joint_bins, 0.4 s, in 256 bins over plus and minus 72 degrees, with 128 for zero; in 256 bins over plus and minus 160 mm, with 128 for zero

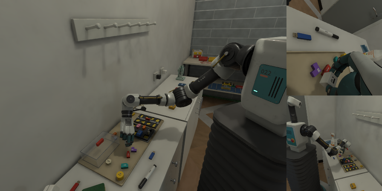R joints 18 34 79 70 -86 -95, 473 -361 888, 26 -2 -97, 8 100 0, 25, tips 15 27 124, 24 68 125, 7 67 125, -10 43 56, -22 41 51. Torso joints 456. Base. Camera 596 257 1487, -31 -84 -45, -93 36 -3

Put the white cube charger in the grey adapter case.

129 127 127 127 127 128 27 128 128 128 128 128 128 128 128 128 128 128 128 128 128 128 128 82 90 139
